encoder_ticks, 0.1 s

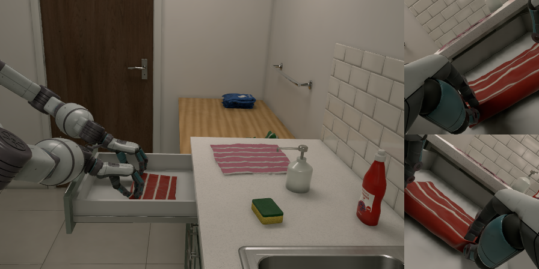R joints 63 63 -85 120 -11 -67 99, 624 -289 804, 36 -8 -93, 91 -18 37, 2, tips 22 49 151, 30 70 154, 6 71 153. L joints 65 27 -80 102 -4 -54 69, 693 -114 809, 35 -16 -92, -85 37 -38, 0, tips 22 -51 152, 30 -70 154, 6 -70 154. Torso joints 508. Base. Camera 303 -1547 1503, 41 85 -33, 91 -42 5
2762,2762,1082,3410,1924,1284,3180,2,22,49,151,30,70,154,6,71,153,2790,2353,1136,3210,2007,1435,2835,0,22,-51,152,30,-70,154,6,-70,154,508,0,0,2048

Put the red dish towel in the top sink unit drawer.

2761,2763,1082,3413,1923,1283,3180,0,22,52,150,29,67,152,6,71,153,2788,2355,1136,3214,2006,1434,2835,0,22,-55,150,29,-67,152,6,-70,153,508,0,0,2048
